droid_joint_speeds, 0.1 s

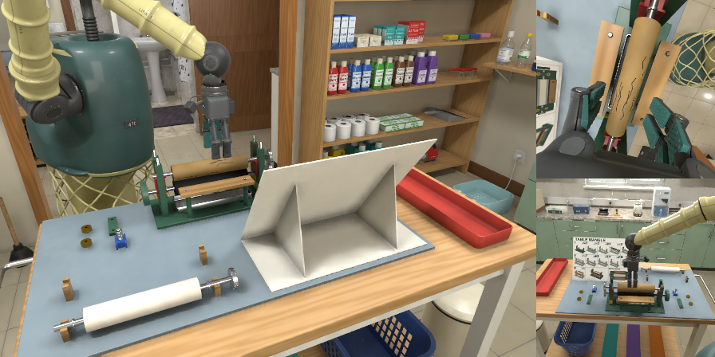R joints 148 11 29 104 -30 -56 158, 701 -63 1043, 0 -2 -100, -87 49 0, 73. Torso joints 555. Base. Camera 1389 -724 1439, -54 70 -46, 79 61 0

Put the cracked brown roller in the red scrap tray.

[-0.06, -0.11, -0.13, 0.07, 0.08, 0.23, -0.07, 0.40, 0.006, 0.000, 0.000, 0.00]
